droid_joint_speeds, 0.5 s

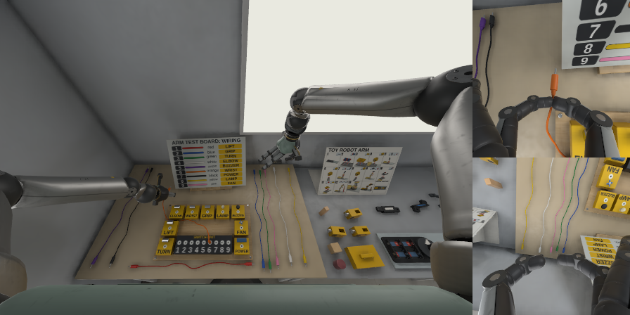R joints 107 28 -126 86 -63 16 43, 596 -213 287, 0 0 -100, -25 97 0, 16, tips 0 -18 129, 23 103 129, 0 16 130, -23 103 129. L joints 76 55 -128 94 -19 -30 -156, 546 381 69, 46 8 -88, -6 -99 -12, 0, tips 0 10 130, 23 -104 128, 0 -4 131, -23 -104 128. Torso joints 879. Base. Head 0 49. Camera 134 1 843, 66 0 -75, 0 -100 0

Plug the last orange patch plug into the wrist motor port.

[0.00, 0.00, 0.00, 0.00, 0.00, 0.00, 0.00, 0.87, 0.000, 0.000, 0.000, 0.000, 0.000, 0.000, 0.000, 0.000, 0.000, 0.000, 0.000, 0.000, 0.45, 0.27, 0.23, 0.39, -1.14, 0.64, 0.97, 1.00, 0.000, 0.000, 0.000, 0.000, 0.000, 0.000, 0.000, 0.000, 0.000, 0.000, 0.000, 0.000, -0.001, 0.000, 0.000, 0.000, 0.00, 0.00]
